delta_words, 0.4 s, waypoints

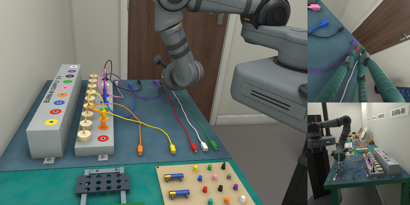R 70 371 979, -17 42 89, -7 -91 41, 22. Base. Camera 415, 3 44 90, 100 -6 0

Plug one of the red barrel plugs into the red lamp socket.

R left 6 down 8 away 29 tipaway 0 close 3 B500500500
